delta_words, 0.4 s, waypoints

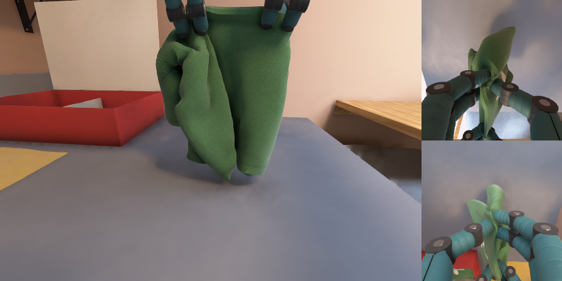R 76 -51 242, -10 99 6, -14 4 -99, 0, tips 0 -7 142, 12 9 145, -12 9 145. L -21 -48 258, 11 99 3, 13 -4 99, 0, tips 0 6 142, 12 -8 145, -12 -9 145. Base. Head 8 22. Camera 966, 0 37 93, 100 0 0

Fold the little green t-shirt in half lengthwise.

R down 11 near 3 tipnear 1t500514492i500487494m500487494 L left 1 down 12 near 3 tipaway 0t500485492i500512495m500514494 B500500500 E502499
